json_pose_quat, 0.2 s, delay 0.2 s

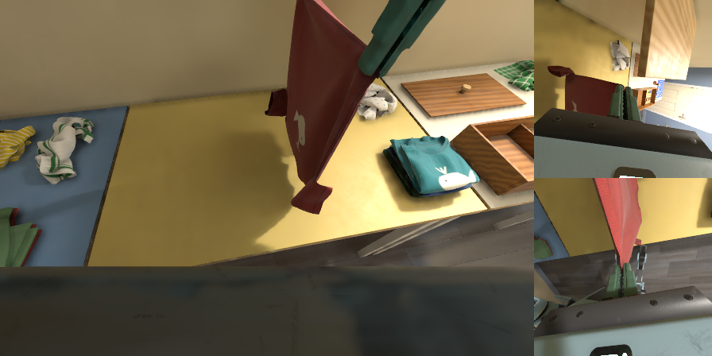R 397 -110 410, -4 24 -97, 17 -96 -24, 4. L 655 -52 408, 43 -61 -67, 1 -74 67, 3. Base. Head 0 58. Camera 190 0 517, 53 0 -85, 0 -100 0
{"right": {"position": [0.397, -0.110, 0.410], "rotation": [0.120, -0.989, -0.086, 0.008], "gripper": 0.004}, "left": {"position": [0.655, -0.052, 0.408], "rotation": [0.351, 0.910, 0.082, 0.204], "gripper": 0.003}, "base": [0.000, 0.000, 0.000], "head": [0.000, 1.012]}

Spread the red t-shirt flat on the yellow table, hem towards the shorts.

{"right": {"gripper": 0.006}, "left": {"position": [0.655, -0.052, 0.409], "gripper": 0.006}}
